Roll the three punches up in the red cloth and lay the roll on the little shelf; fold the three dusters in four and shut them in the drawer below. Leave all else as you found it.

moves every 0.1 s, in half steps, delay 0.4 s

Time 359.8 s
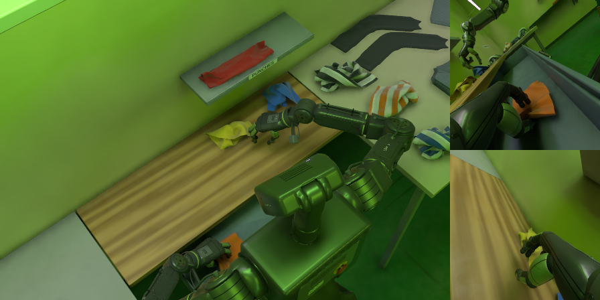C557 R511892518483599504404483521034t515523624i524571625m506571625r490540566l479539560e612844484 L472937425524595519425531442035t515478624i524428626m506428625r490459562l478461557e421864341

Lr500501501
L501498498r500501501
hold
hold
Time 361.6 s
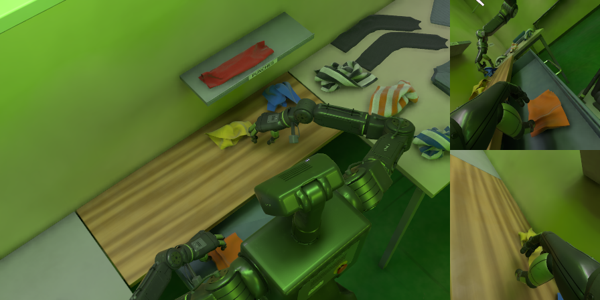C557 R511892518483599503404483520034t515523624i524571625m506571625r490540566l479539560e612844484 L468914423520596518428527436037t515479624i524427625m506428625r490460566l479461559e413848335

hold
hold
L492486502497492496500t500504500i500496500m500495500
L484472507492484493500
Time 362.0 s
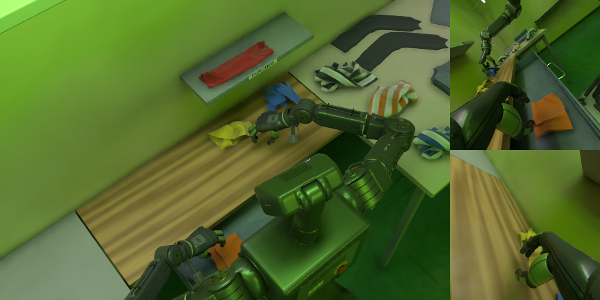C557 R511892518483599504404483520034t515523624i524571625m506571625r490540566l479539560e612844484 L468910423519597517429526435037t515479624i524427625m506428625r490460566l479461559e413847335

L478460511489476491500
L473454512486472488500m500499500
L470452513486470485500
L473454512486470485500
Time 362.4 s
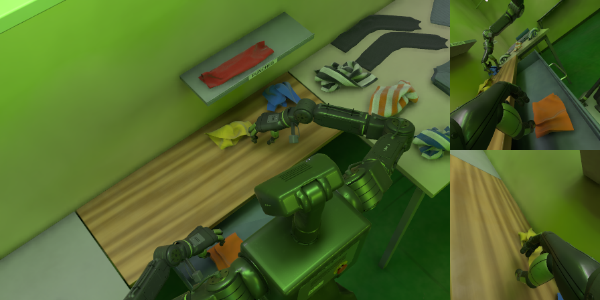C557 R511892518483599504404483520034t515523624i524571625m506571625r490540566l479539560e612844484 L466907423521597516433526430043t515482624i524424625m506424625r490460566l479461559e412845334

L474456513486470488500
L476460514486470488500
L480464516487470486500
L481468517488470484500
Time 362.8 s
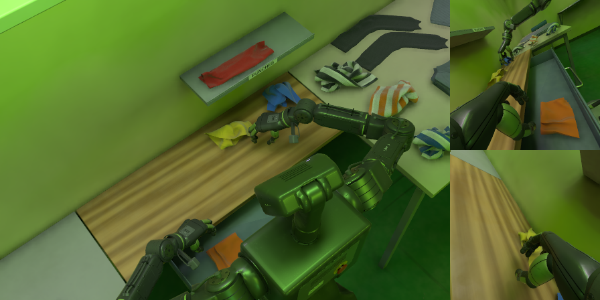C557 R511892518483599504404483521034t515523624i524571625m506571625r490540566l479539560e612844484 L460897426527596511453523415045t515483624i524423625m506423625r490460566l479461559e411840333

L481472517495472481500
L482476515501472478500
L482478515504472477500
L482478515504472477500
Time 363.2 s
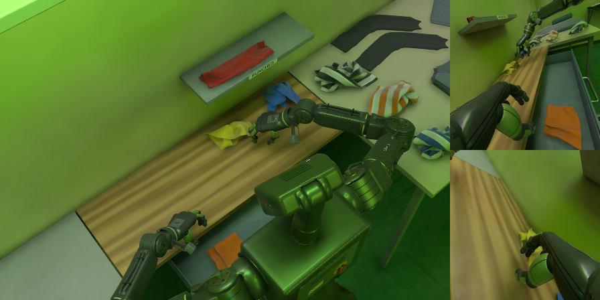C557 R511892518483599504404483520034t515523624i524571625m506571625r490540566l479539560e612844484 L456890430535593509475518405045t515483624i524423625m506423625r490460566l479461559e410838332

L483478514504472477500
L485478514507472476500
L487478515507472476500
L485480514504472477500
